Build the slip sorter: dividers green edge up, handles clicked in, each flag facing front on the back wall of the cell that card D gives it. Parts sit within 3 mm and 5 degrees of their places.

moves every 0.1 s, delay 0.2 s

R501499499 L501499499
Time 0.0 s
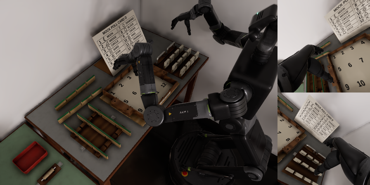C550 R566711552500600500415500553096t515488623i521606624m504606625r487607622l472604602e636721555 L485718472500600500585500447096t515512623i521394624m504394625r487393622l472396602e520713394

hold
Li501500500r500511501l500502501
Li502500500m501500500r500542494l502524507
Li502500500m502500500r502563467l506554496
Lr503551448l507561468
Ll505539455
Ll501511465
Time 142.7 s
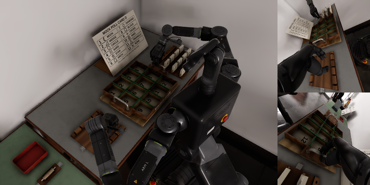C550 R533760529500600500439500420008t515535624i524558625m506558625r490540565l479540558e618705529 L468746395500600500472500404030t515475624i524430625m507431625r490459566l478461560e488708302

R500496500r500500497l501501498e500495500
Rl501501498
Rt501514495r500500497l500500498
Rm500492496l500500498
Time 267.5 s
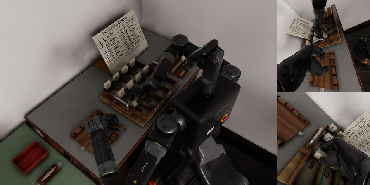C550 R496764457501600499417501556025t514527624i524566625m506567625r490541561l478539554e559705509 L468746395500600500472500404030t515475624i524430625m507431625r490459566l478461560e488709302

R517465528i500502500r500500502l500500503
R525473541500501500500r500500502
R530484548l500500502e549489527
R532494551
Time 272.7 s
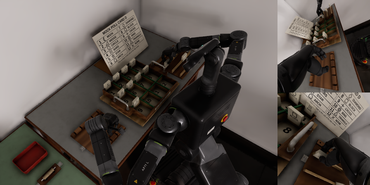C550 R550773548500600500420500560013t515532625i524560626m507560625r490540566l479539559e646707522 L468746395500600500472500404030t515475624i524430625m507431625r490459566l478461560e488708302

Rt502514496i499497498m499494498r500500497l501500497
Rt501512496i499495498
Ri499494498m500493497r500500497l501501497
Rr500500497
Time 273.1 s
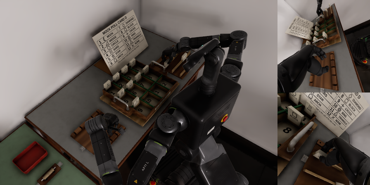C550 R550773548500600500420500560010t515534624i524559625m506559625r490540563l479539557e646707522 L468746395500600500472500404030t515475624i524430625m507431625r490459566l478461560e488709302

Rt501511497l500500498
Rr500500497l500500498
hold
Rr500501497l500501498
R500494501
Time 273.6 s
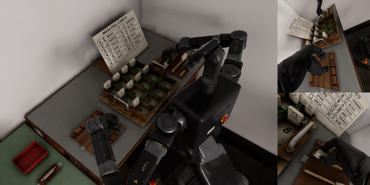C550 R550773548500600500420500560010t515533624i523559625m506559625r490540560l479540554e646707522 L468746395500600500472500404030t515475624i524430625m507431625r490459566l478461560e488709302

R500484500
R499469499r499501498l500501499
R498455497
R495448491
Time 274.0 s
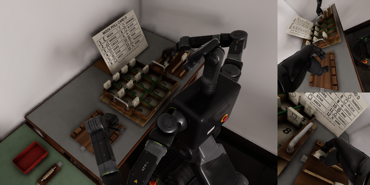C550 R550768548500600500420500560010t515533624i523559625m506559625r490541557l479541552e647706522 L468746395500600500472500404030t515475624i524430625m507431625r490459566l478461560e488709302

R490448483
R483457472500500500500r500502499l500500499e487485505
R478469463e481484507
R474481456
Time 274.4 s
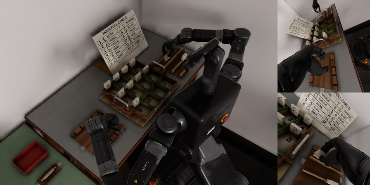C550 R547748542499600500420499560010t515533624i523559625m506558625r490542556l478542551e645700522 L468746395500600500472500404030t515475624i524430625m507431625r490459566l478461560e488709302

R472492453
R471497452500500500500
R471500450
R472499450e454491508
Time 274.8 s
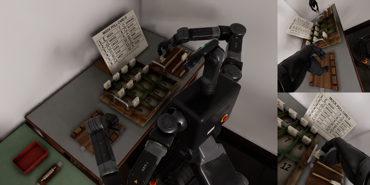C550 R537743526500600500420500560010t515533624i523559625m506558625r490543556l478542551e633696526 L468746395500600500472500404030t515475624i524430625m507431625r490459566l478461560e488709302

R472500451e452488506
R472500452
R472500451
R472501451500500501500
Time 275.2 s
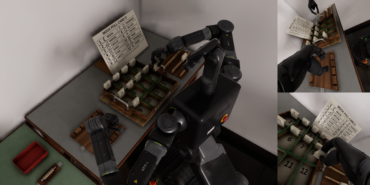C550 R525743503500600501420499561010t515533624i523559625m506558625r490543556l478542551e614692528 L468746395500600500472500404030t515475624i524430625m507431625r490459566l478461560e488708302

R472502452
R474508455e443499488
R477516459e448502486
R483525469
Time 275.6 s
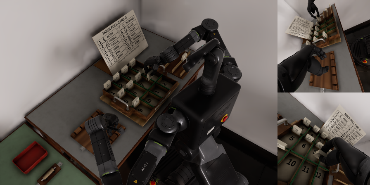C550 R515744486499600501420499561010t515533624i523559625m506558625r490543556l478542551e590691525 L468746395500600500472500404030t515475624i524430625m507431625r490459566l478461560e488708302

R489530479
R495530490
R498525496
R500516500
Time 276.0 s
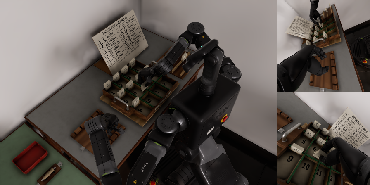C550 R508754474499600501420499561010t515533624i523559625m506558625r490543556l478542551e578697521 L468746395500600500472500404030t515475624i524430625m507431625r490459566l478461560e488709302

hold
R501501501
hold
hold
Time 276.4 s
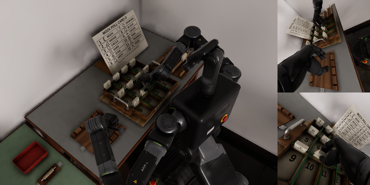C550 R508760474499600501420499561010t515533624i523559625m506558625r490543556l478542551e577700521 L468746395500600500472500404030t515475624i524430625m507431625r490459566l478461560e488709302

hold
hold
R501499501
hold
hold
R501499501
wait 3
R501500501500499500500
R501500501500498499500
R501500501500498498500
R500499501499498498500t500511497i499496499m500492497
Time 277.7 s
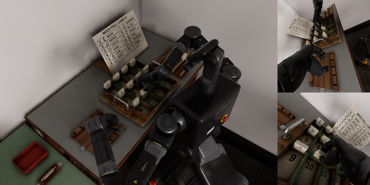C550 R509760474500600501419499559010t515533624i523559625m506558625r490543556l478542551e577700521 L468746395500600500472500404030t515475624i524430625m507431625r490459566l478461560e488709302

R500500500499498499500
R500503500
R501505500
R501505501
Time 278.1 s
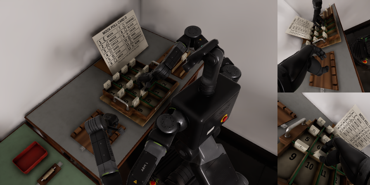C550 R508761474501600500418501558010t515533624i523559625m507558625r490543556l478542551e578700521 L468746395500600500472500404030t515475624i524430625m507431625r490459566l478461560e488709302

R501504501
R501505501e498499498
R500505501e498499499
R500505500
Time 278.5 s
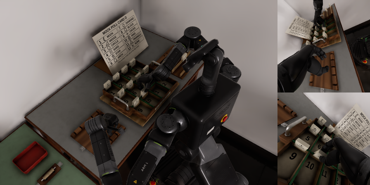C550 R508763474501600500418501558010t515533624i523559625m507558625r490543556l478542551e577701521 L468746395500600500472500404030t515475624i524430625m507431625r490459566l478461560e488708302

R501505500
R501504501
R501505501
R501505501
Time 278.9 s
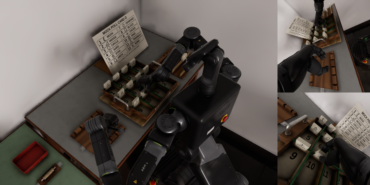C550 R508765474501600500418501558010t515533624i523559625m507558625r490543556l478542551e577702521 L468746395500600500472500404030t515475624i524430625m507431625r490459566l478461560e488709302

R500504501
hold
hold
hold
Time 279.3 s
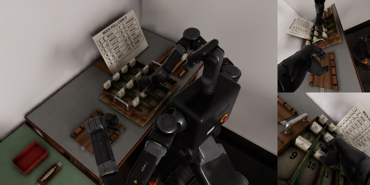C550 R508767474501600500418501558010t515533624i523559625m507558625r490543556l478542551e577703521 L468746395500600500472500404030t515475624i524430625m507431625r490459566l478461560e488708302

R501500501t500506498i500498499m499496498
Rt499500500i500499500m500499500
Rt500499500i500501500m500501500
Rt500499500i500502500m500502500
Rt500498500i500503500m500503500
Rt500498500i500503500m500503500
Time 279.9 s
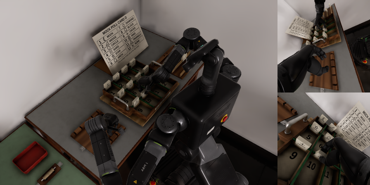C550 R508767474501600500418501558014t515531625i523560625m507559626r490543556l478542551e577703521 L468746395500600500472500404030t515475624i524430625m507431625r490459566l478461560e488709302

Rt500496500i500504500m500504500
Rt500498500m500504500r500498504l501499504
Rl500499503
Rt500501500r500498507l501498506
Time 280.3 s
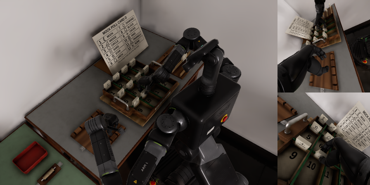C550 R508767474501600500418501558020t515528625i523564625m507563626r490543556l478542551e577703521 L468746395500600500472500404030t515475624i524430625m507431625r490459566l478461560e488709302

R501493500t500498500i500503500m500504500r500499504l500499503
R501483500r500500504
R505472507i500503500r500500502l500500502
R513465518r500500502
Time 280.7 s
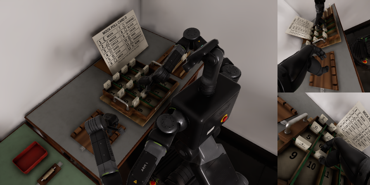C550 R508765474501600500418501558024t515527625i523566625m507567626r490541563l478539556e577701521 L468746395500600500472500404030t515475624i524430625m507431625r490459566l478461560e488709302

R523468530r500500502e542478513
R531478540l501500502
R535490545r500499501
R536497546
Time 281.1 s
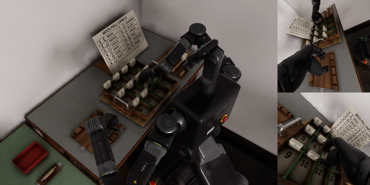C550 R514753482501600500418501558027t515526625i523568625m507568626r490541565l478539558e592694526 L468746395500600500472500404030t515475624i524430625m507431625r490459566l478461560e488708302

R536499546500501500500
R537499545e564504499
R538500544e564502494
R540499543
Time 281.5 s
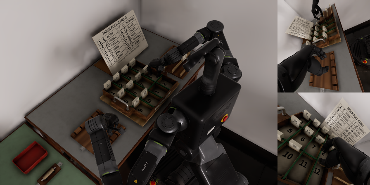C550 R530752502501600500419501558028t515526625i523568625m507568626r490540566l479539560e618696528 L468746395500600500472500404030t515475624i524430625m507431625r490459566l478461560e488708302

R541499543
R542500542500501500500
R542500541
R543500539
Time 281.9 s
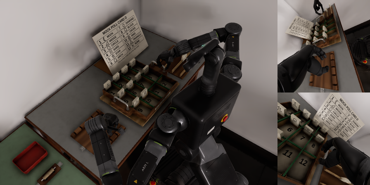C550 R546752519501600500419500559028t515526625i523568625m507568626r490540566l479539560e643699523 L468746395500600500472500404030t515475624i524430625m507431625r490459566l478461560e488708302

R544500539
R544500538500501500500
R545500537
R545500536
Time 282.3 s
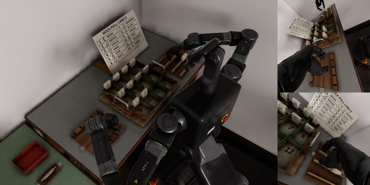C550 R561752533500600500419500559028t515526625i523568625m507568626r490540566l479539560e661702513 L468746395500600500472500404030t515475624i524430625m507431625r490459566l478461560e488708302

R546500536
R545500536
R545500536500501500500
R545501536e514505484
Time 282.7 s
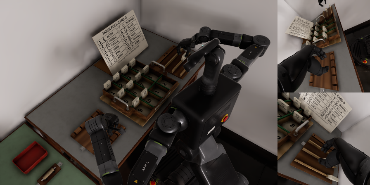C550 R579752547500600500420500560028t515526625i523568625m507568626r490540566l479539560e672705503 L468746395500600500472500404030t515475624i524430625m507431625r490459566l478461560e488708302

R545505535e511505487
R542510533e508505490
R534517528e505503494 Le499501500
R526526521
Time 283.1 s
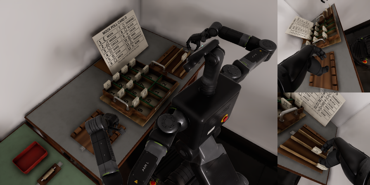C550 R599753562500600500420500560028t515526625i523568625m507568626r490540566l479539560e677706498 L469746395500600500472500404030t515475624i524430625m507431625r490459566l478461560e488709302

R515527513
R506525505
R501516502
hold
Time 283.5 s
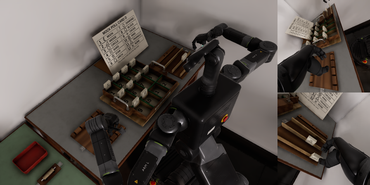C550 R607763568500600499420500560028t515526625i523568625m507568626r490540566l479539560e677707497 L469746395500600500472500404030t515475624i524430625m507431625r490459566l478461560e488709303

R499501501
hold
hold
hold
hold
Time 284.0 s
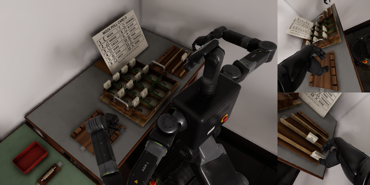C550 R607766568500600500420500560028t515526625i523568625m507568626r490540566l479539560e677707498 L469746395500600500472500404030t515475624i524430625m507431625r490459566l478461560e488709303

R497500500
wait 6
R498508501500501500500t500502499m500499499
R498517501t501506499i500498500m499497499r500500499l500500499
R498520501t500502500m500497500r500501500l500499500
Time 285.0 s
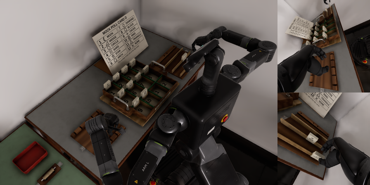C550 R606766568500600500420500561027t515526624i523568625m507568625r490540566l479539560e677707498 L469746395500600500472500404030t515475624i524430625m507431625r490459566l478461560e488709303

R499516501t500501500i501500500m500499500
R499509500t500505499i500498499m500498499r500500499l500500499
Rt500501500i500499500m500499500r500500501l500501500
R499500500t500504499i500498500m500498500r500500499l500501499
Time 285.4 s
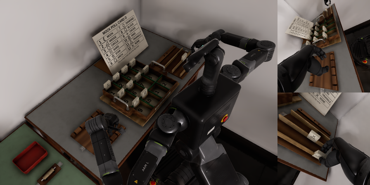C550 R606773569500600500421500561021t515530624i524567625m506566625r490541566l479539559e676707499 L469746395500600500472500404030t515475624i524430625m507431625r490459566l478461560e488709303

Rt500499501i500500501m500500501r500500501l501500501
Rt500502501i500496501m500496501
Ri500496500m500496500
Rt500504500i500494500m500495500
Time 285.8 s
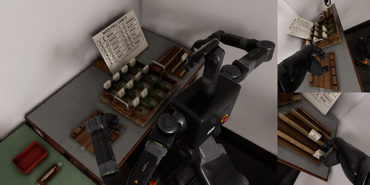C550 R606773568500600500421500561018t515532624i524565625m506564625r490540566l479539559e676707499 L469746395500600500472500404030t515475624i524430625m507431625r490459566l478461560e488709303

Rt500505500i500494500m500494500
Rt500501500i500494500m500499500
Rt500504499i500498499m500498499
Rt501509497i499498498m500497498r500500498l500500498
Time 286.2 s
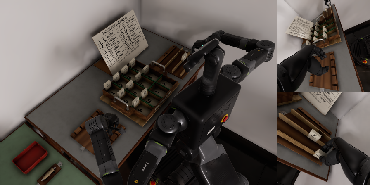C550 R606773568500600500421500561012t515533625i524560626m507560626r490540566l479539560e676707499 L469746395500600500472500404030t515475624i524430625m507431625r490459566l478461560e488709303

Rt501514495i499496497m499495497r500500497l500500497
Ri499495498
Ri499494498m499494497r500500497l501500497
Rr500500497
